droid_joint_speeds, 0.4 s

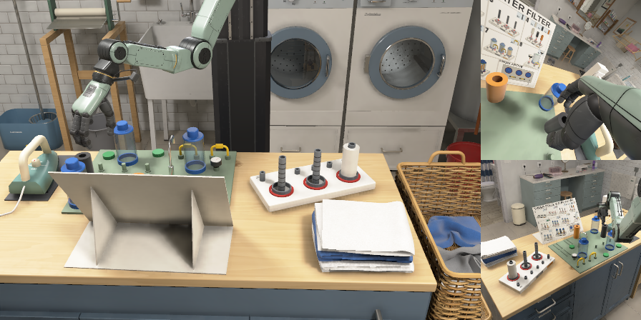R joints 45 33 79 4 -75 -5, 598 -473 1042, 0 1 -100, 77 -64 -1, 72, tips 19 11 148, 31 102 150, 8 101 150, -13 49 79. Torso joints 790. Camera 1926 -94 1725, -86 3 -51, 5 100 -2

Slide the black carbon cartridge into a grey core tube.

[0.12, 0.19, -0.58, -0.05, 0.40, 0.06, 0.38, 0.000, 0.000, 0.000, 0.000, 0.000, 0.000, 0.000, 0.000, 0.000, 0.000, 0.000, 0.000, 0.000]
